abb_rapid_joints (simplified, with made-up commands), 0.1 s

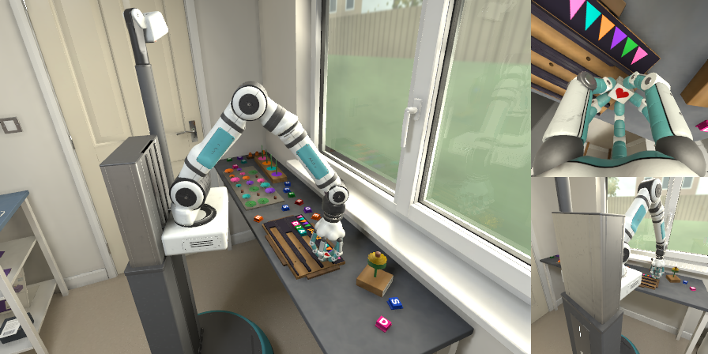R joints 7 32 113 -4 41 90, 510 -68 51, -12 -3 -99, -6 -100 4, 30, tips 0 -22 146, 22 -7 147, 14 19 147, -14 19 146, -22 -7 147. Torso joints 647. Base. Camera 243 -909 776, 7 90 -42, 99 -10 -6
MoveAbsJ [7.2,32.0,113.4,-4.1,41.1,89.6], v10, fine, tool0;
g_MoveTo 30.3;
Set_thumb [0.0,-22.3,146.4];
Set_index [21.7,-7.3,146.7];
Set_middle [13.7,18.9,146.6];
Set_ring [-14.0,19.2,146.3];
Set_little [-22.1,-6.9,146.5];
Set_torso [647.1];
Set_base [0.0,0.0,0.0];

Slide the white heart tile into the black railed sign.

MoveAbsJ [7.3,32.1,113.6,-4.0,40.5,89.5], v10, fine, tool0;
g_MoveTo 15.3;
Set_thumb [0.0,-15.3,143.4];
Set_index [10.6,-3.1,141.0];
Set_middle [9.5,9.9,142.5];
Set_ring [-8.3,11.2,141.4];
Set_little [-12.1,-3.0,141.7];
Set_base [0.0,0.2,0.0];
